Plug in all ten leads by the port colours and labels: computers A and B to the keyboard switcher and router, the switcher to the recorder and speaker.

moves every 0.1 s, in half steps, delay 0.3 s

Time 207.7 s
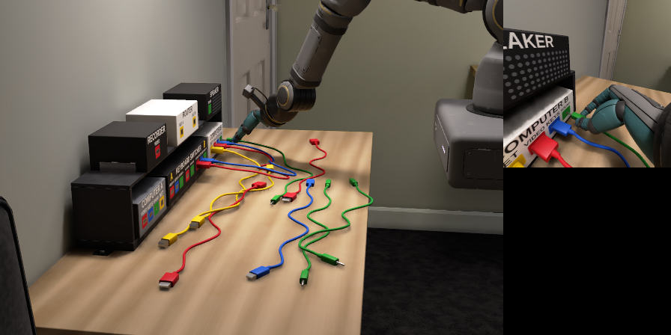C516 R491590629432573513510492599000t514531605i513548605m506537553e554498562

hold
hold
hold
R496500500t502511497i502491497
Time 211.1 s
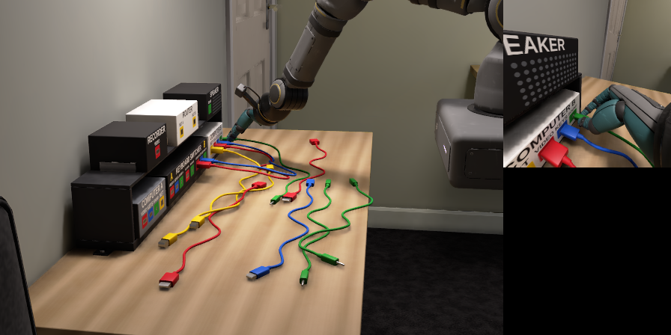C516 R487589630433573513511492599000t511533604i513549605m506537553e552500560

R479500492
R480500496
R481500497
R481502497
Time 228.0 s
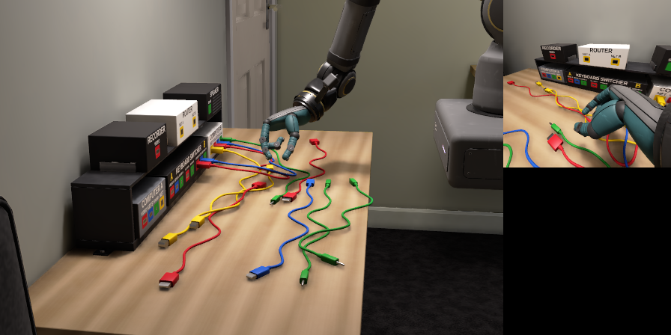C516 R511582564491570429401500512009t512524604i513555605m505536562e565484566

R496518451528520494500
R497518449530522493500
R496520447531524490500
R497522449528522489500
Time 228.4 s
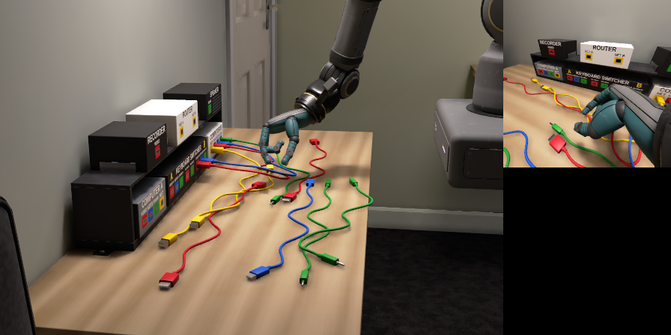C516 R511584561488574434402500517009t512524604i513555605m505536562e566480564

R497528455525520491500
R497534464521516493500
R499538478
R499534492505504498500
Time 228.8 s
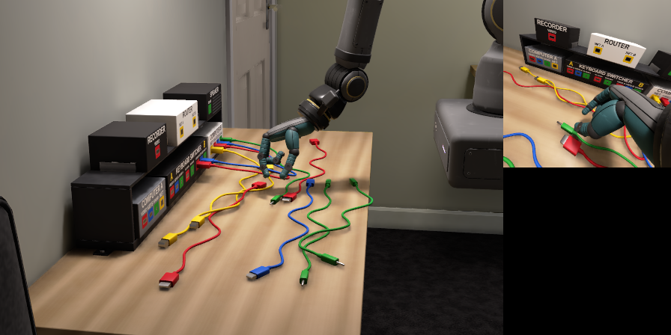C516 R510588551484587453405500533009t512524604i513555605m505536562e564475556

R500526500
R499518503
hold
R500504504
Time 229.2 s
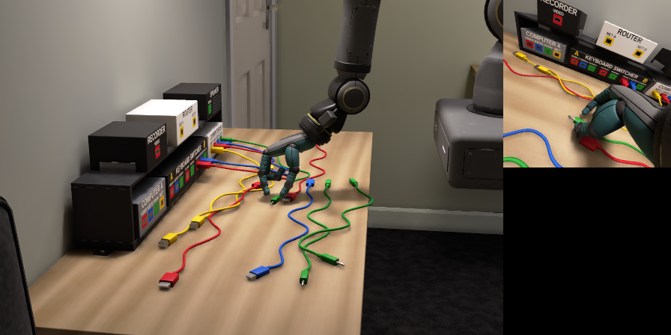C516 R510594546484591462408500539009t512524604i513555605m505536562e558477551

R501502506495500502500
R501504508487500506500
R502504510476500511500
R504504509470500511500t498501500
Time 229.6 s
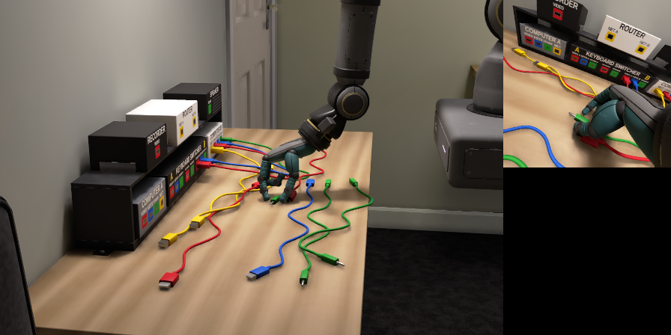C516 R510597547484591462408500539009t513524604i513555605m505536562e557479551

R504504509470500511500t497501500
R503504507474500512500
R504502509473500512500
R505500511469500514500t497500500
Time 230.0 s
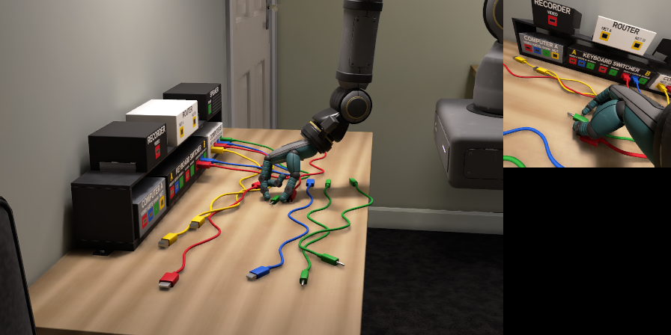C516 R510597547480587454408500539009t515524605i513554605m505536562e559482558

R502500510475500509500
Rt497500500
R500504500496500502500
R500506500
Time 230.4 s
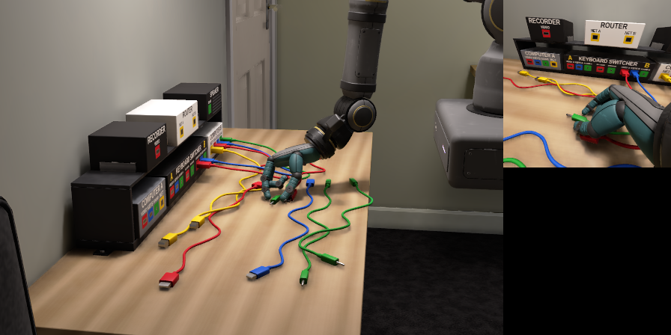C516 R510597548473574438408500539008t513525605i513555605m505536562e562488566

R501506502
R500506500
hold
hold
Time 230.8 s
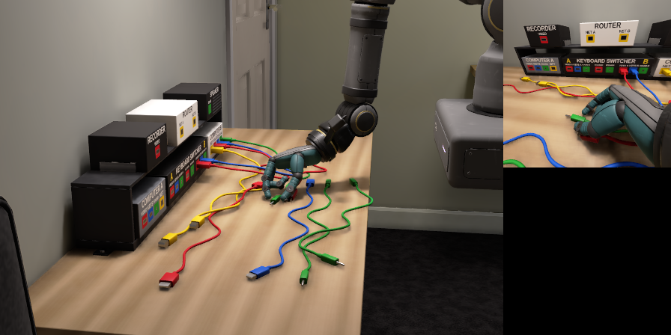C516 R510597549472569434408500539008t513525605i513555605m505536562e563490568

Rt498505500i500496500
R499502498t499505500
Rt499505500i500495500
R498502501t498506499i500495500
Rt498506500i500495500
Ri501494500
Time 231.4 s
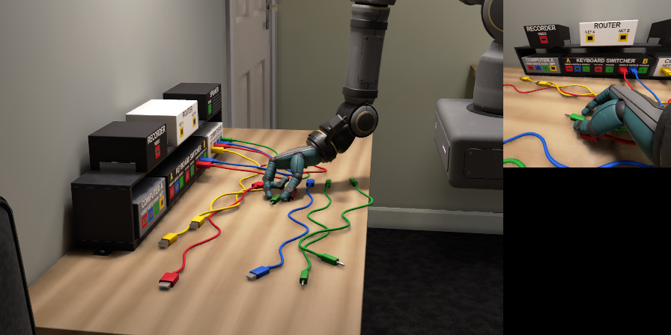C516 R511597549472569434408500539005t514527605i513553605m505536562e563490568

Rt499504498i501495498
Rt500510496i502490496m500500498
Rt500516493i502484493m500500497
R500496500t501519492i503482492
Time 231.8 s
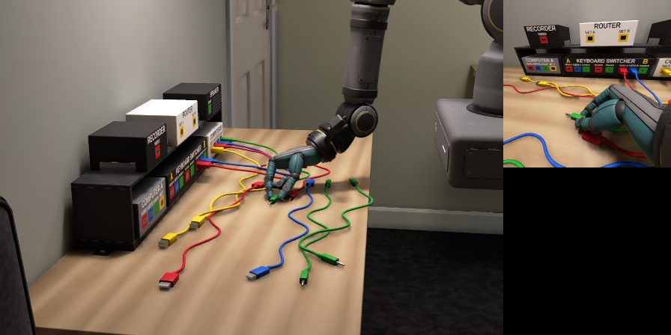C516 R510597549471569434408500539000t514531606i513550606m505536562e563490568

R500486500t501519492i504482492m500500497
R499468503500502500500t500516494i503484494m500500497
R499452507500508500500t500510496i502489496
R496448521500520500500t500508497i502491497m500500497
